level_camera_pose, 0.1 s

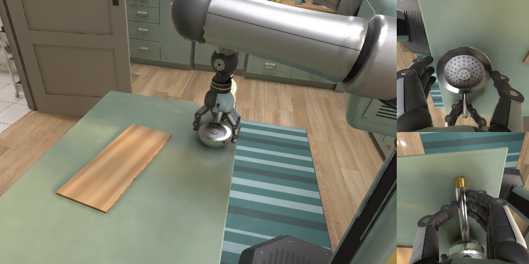R 116 544 925, 1 100 0, 98 -1 -19, 16, tips 0 -18 144, 23 15 146, 0 15 146, -23 15 146. L 88 518 771, -1 100 -1, -96 0 29, 112, tips 0 66 145, 23 -64 147, 0 -64 147, -23 -64 146. Base. Camera 1364, 3 56 83, 100 -6 0
R529636481501600500598499481016t500500500i500500500m500500500r500500500 L522629443499600499404500529112t500500500i500500500m500500500r500500500 B500500500

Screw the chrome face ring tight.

R529636481500600500598500481001t500527486i500484494m500485494r500484494 L522629443499600498403499478112m500499500
